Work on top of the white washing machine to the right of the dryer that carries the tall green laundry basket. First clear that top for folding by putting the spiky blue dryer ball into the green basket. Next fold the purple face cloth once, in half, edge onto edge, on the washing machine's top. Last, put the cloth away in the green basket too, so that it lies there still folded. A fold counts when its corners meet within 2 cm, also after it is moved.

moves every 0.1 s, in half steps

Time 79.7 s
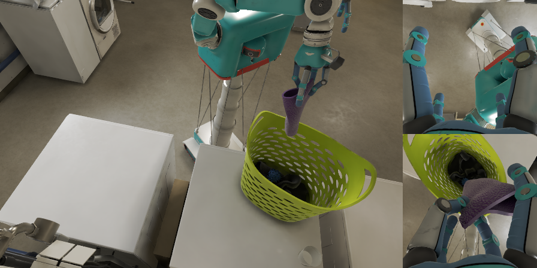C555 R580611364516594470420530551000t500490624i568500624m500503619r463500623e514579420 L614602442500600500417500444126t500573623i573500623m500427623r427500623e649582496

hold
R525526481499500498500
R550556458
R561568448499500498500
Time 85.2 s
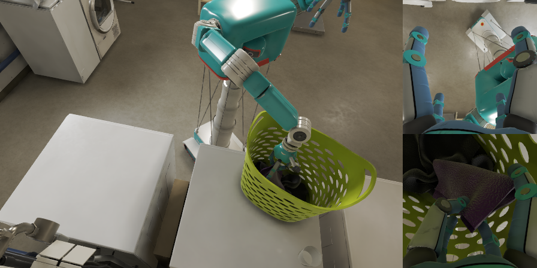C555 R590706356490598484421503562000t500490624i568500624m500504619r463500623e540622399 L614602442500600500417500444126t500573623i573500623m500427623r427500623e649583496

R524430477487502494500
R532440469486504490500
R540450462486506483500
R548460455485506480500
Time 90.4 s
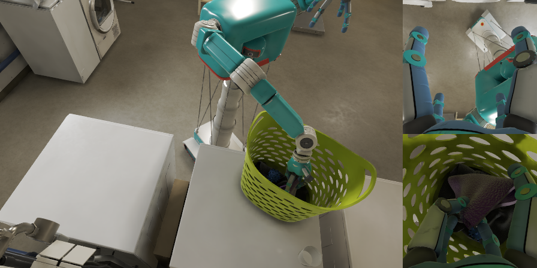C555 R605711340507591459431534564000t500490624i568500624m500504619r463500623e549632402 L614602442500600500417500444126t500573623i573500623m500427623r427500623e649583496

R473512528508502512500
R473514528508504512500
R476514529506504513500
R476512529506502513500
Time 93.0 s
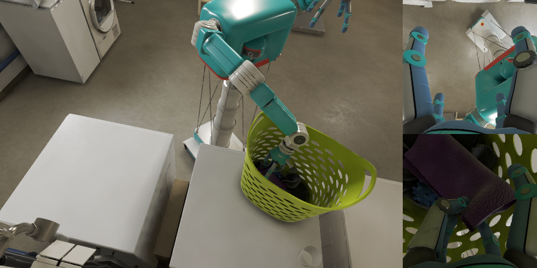C555 R589725363474594479416488553000t500490624i568500624m500504619r463500623e549634401 L614602442500600500417500444126t500573623i573500623m500427623r427500623e649582496

R503500510506476511500
R505498509505478509500
R502498508502488506500
R499498503501496502500
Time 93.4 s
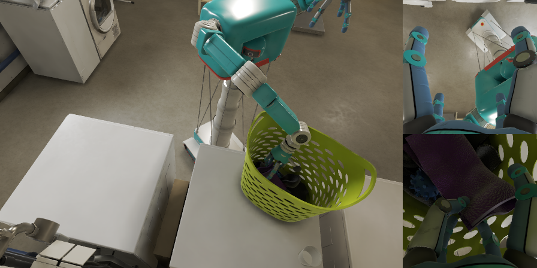C555 R589725364471593478410481540000t500490624i568500624m500504619r463500623e551635402 L614602442500600500417500444126t500573623i573500623m500427623r427500623e649582496

R498496501
hold
hold
hold
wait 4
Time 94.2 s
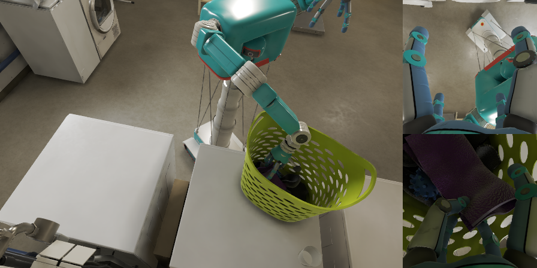C555 R589725364471593478410481539000t500490624i568500624m500504619r463500623e550635402 L614602442500600500417500444126t500573623i573500623m500427623r427500623e649582496

R505500509499500498500
R510504518500500494500
R513504521499500492500
R513504519500500494500
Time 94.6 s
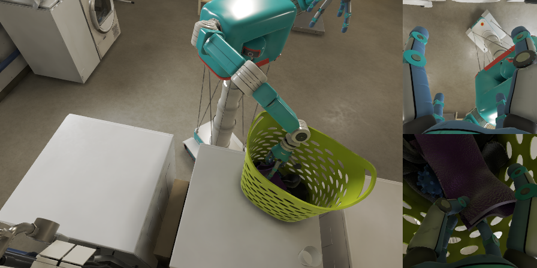C555 R592726367474594478409485539000t500490624i568500624m500504619r463500623e550635402 L614602442500600500417500444126t500573623i573500623m500427623r427500623e649582496

R508502512501500496500
hold
hold
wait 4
Rt500502498m500506504
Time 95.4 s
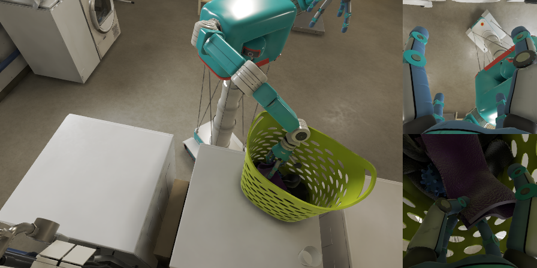C555 R593727368476594478409486539001t500490624i568500624m500504619r463500623e550635402 L614602442500600500417500444126t500573623i573500623m500427623r427500623e649582496

Rt500491498m500508501
R499496503t500491498
Rt500488499m500508500
Rt500483501m500510502
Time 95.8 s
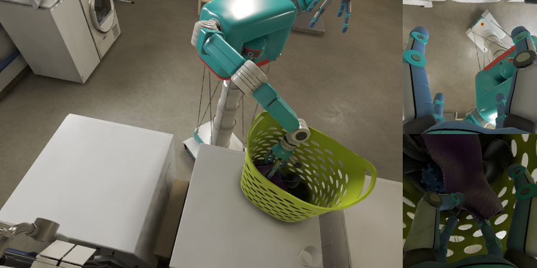C555 R593727368476594478409486539021t500479622i568500624m500513620r463500623e550635402 L614602442500600500417500444126t500573623i573500623m500427623r427500623e649582496

Rt500482501m500511502
Rt500481501m500511502
Rm500511502
Rt500493500m500512502
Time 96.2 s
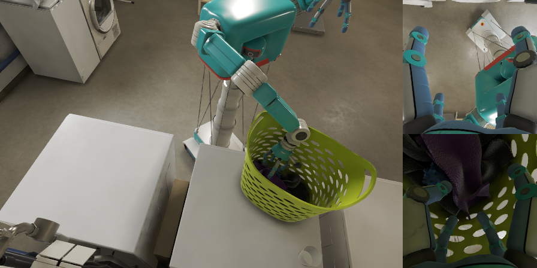C555 R593727368476594478409486539054t500459624i568500624m500526623r463500623e550634402 L614602442500600500417500444126t500573623i573500623m500427623r427500623e649582496

Rm500512501
Rm500511500
Rm500511500
Rm500509500
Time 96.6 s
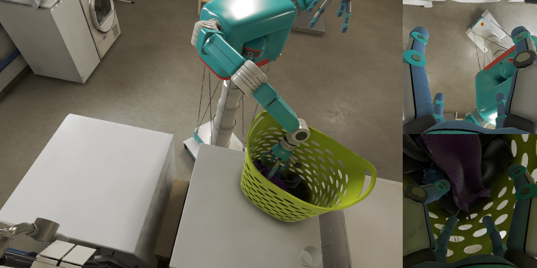C555 R593727368476594478409486539068t500457623i568500624m500539624r463500623e550634402 L614602442500600500417500444126t500573623i573500623m500427623r427500623e649582496

hold
hold
hold
hold
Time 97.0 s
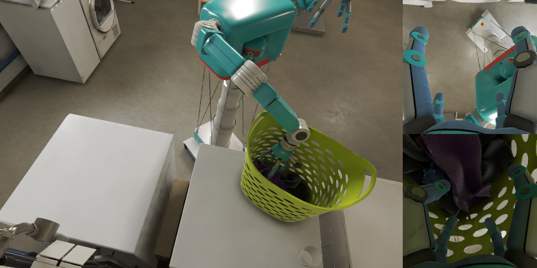C555 R593727368476594478409486539073t500457623i568500624m500543624r463500623e550635402 L614602442500600500417500444126t500573623i573500623m500427623r427500623e649582496

R501488491496510495500
R503480482494520489500
R502474480494524487500
R503474482494524487500
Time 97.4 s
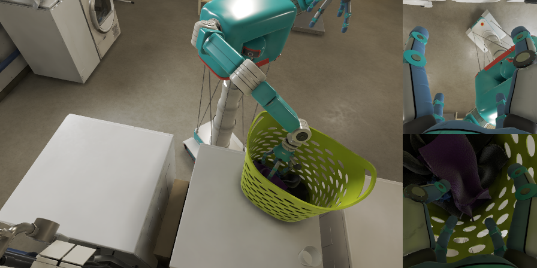C555 R593723364480595478415494553073t500457623i568500624m500543624r463500623e549633401 L614602442500600500417500444126t500573623i573500623m500427623r427500623e649582496

R504474480492524488500
R505478482492524490500
R503486489496514493500
hold
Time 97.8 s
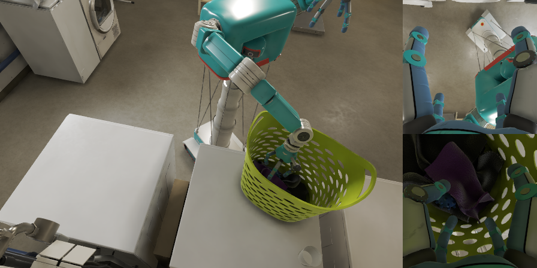C555 R594720361483596476423502564073t500457623i568500624m500543624r463500623e548631401 L614602442500600500417500444126t500573623i573500623m500427623r427500623e649582496

R499496503500500500500
hold
Rt500493500i497500500m500492500r489500500
Ri485500503m500491501r483500500
Ri483500503m500491501r485500500
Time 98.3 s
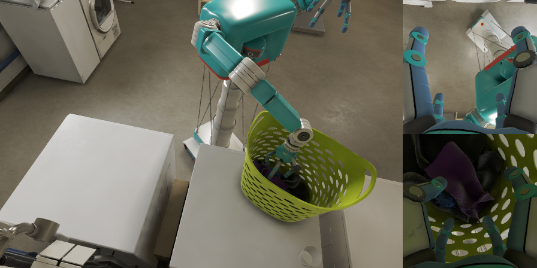C555 R594720361482596476423502564072t500451624i561500625m500537624r453500624e548631401 L614602442500600500417500444126t500573623i573500623m500427623r427500623e649582496

Ri483500503m500491501r490500501
Ri487500501m500490501r493500501
Ri491500500m500489500r494500501
Ri493500499m500488499r494500501
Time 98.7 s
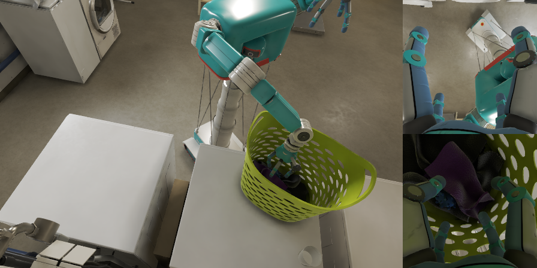C555 R594720361482596476423502564064t500450623i546500627m500528625r444500625e548631401 L614602442500600500417500444126t500573623i573500623m500427623r427500623e649582496

Ri495500499m500489498r494500500
Ri495500498r494500500
Ri495500498r493500499
Ri496500498r494500499
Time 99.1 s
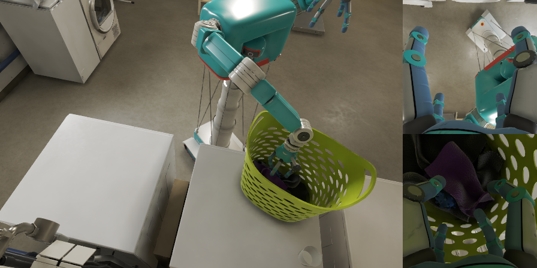C555 R594720361482596476423502564054t500450624i539500624m500517624r435500625e548631401 L614602442500600500417500444126t500573623i573500623m500427623r427500623e649582496

Ri497500499r494500499
Ri498500499r495500499
R496498499r495500499
R484500489494500508500r496500499
R459504465480498523500
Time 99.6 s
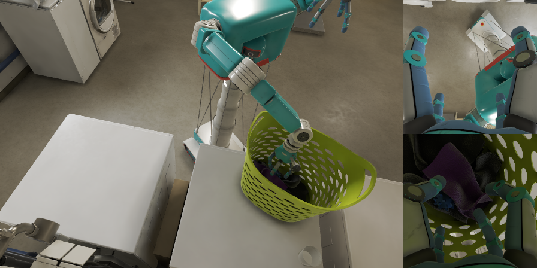C555 R593720360480595475423501564053t500450623i536500623m500517624r428500623e548631401 L614602442500600500417500444126t500573623i573500623m500427623r427500623e649582496

R441500443467494534500
R448490443466494532500
R470488468479496520500
R488492489
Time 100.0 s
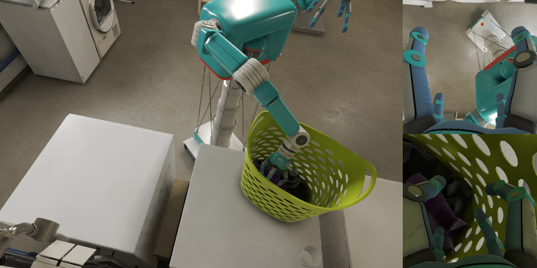C555 R582719349462581456421497561053t500450623i536500623m500517624r427500623e552633403 L614602442500600500417500444126t500573623i573500623m500427623r427500623e649582496

hold
hold
hold
hold
Re514490510
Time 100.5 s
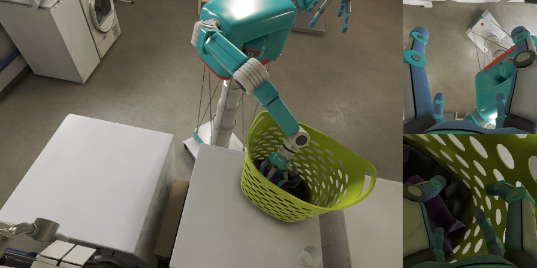C555 R582719348462581455421497561053t500450623i536500623m500517623r427500623e552633403 L614602442500600500417500444126t500573623i573500623m500427623r427500623e649582496

Re526486517
Re520488515
hold
hold
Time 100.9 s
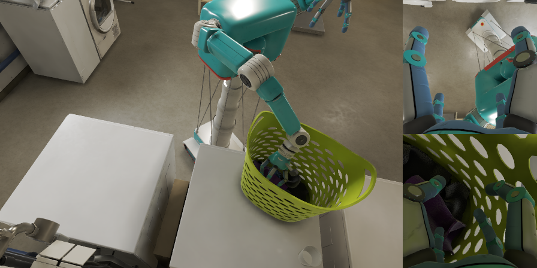C555 R582719348462581455421497561053t500450623i536500623m500517623r427500623e556631406 L614602442500600500417500444126t500573623i573500623m500427623r427500623e649583496

R499500503
R497512505499500503500
R496524508e499524496
R494528508499500503500e493530492
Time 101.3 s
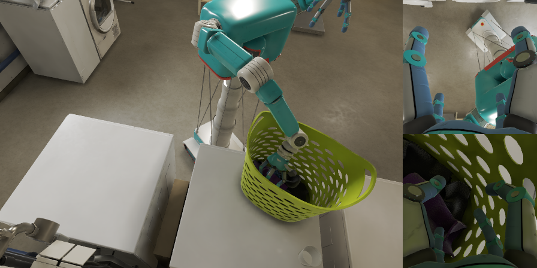C555 R582723349461580455421496561053t500450623i536500623m500517623r427500623e556633405 L614602442500600500417500444126t500573623i573500623m500427623r427500623e649582496

R494526506499500503500e491530492
R497516505
R499502504498500501500
hold
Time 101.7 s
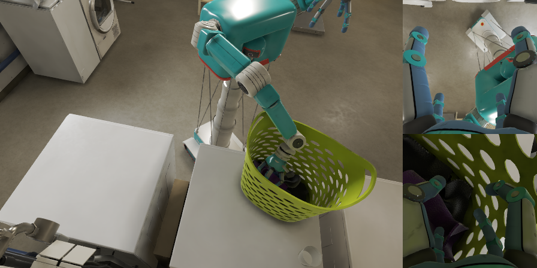C555 R581726350460579454421496561053t500450623i536500623m500517623r427500623e555637404 L614602442500600500417500444126t500573623i573500623m500427623r427500623e649583496

hold
hold
Re506496504
Re516492511
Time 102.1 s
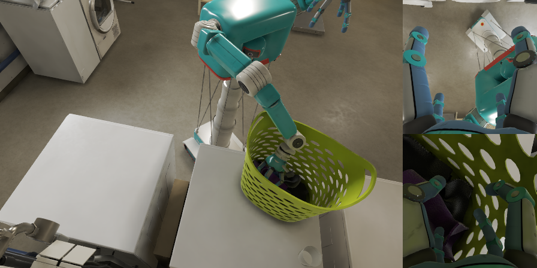C555 R581726350460579454421496561053t500450623i536500623m500517623r427500623e556637405 L614602442500600500417500444126t500573623i573500623m500427623r427500623e649583496

Re520490515
Re520492515
hold
hold
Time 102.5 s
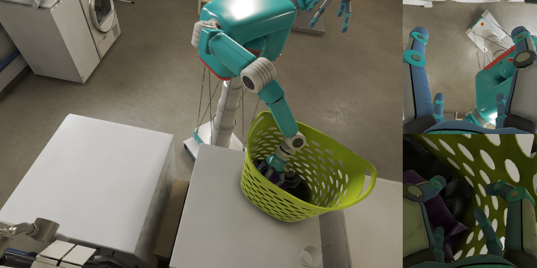C555 R581726350460579454421496561053t500450623i536500623m500517623r427500623e559635407 L614602442500600500417500444126t500573623i573500623m500427623r427500623e649583496

hold
R498500501e491510490 L499500503
R499508503e474526479 L499508503e502508499
R498512501e465536476 L498514501e498516501
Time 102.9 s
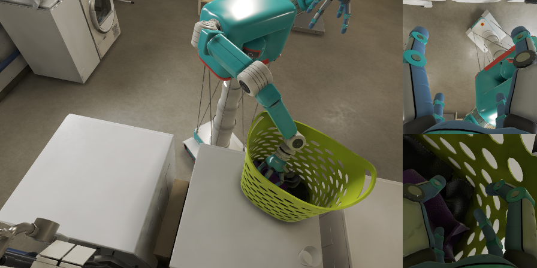C555 R581728350460579454421496561053t500450623i536500623m500517623r427500623e557638405 L614604442500600500417500444126t500573623i573500623m500427623r427500623e649583496

R498508501e465534478 L498508501e497512499
Re479518486
hold
hold
